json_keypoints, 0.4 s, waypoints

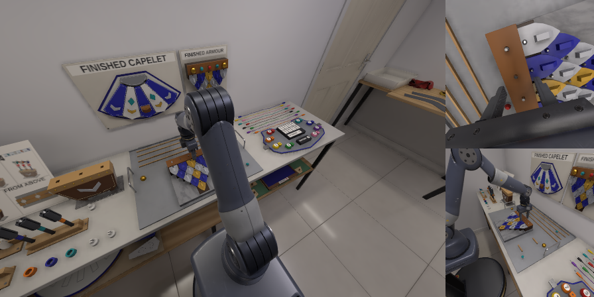R 564 1 76, 0 0 -100, -100 1 0, 54. Base. Camera 12 115 675, 61 -33 -72, -48 -88 0
{"arm": {"points": [564.2, 1.1, 195.6, 601.2, 1.0, 75.7, 527.5, 1.6, 75.6]}, "base": [0.0, 0.0, 0.000]}

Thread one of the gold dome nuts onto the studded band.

{"arm": {"points": [565.0, 4.7, 204.3, 601.1, 4.6, 84.1, 527.4, 5.2, 84.5]}, "base": [-0.1, -0.1, 0.000]}
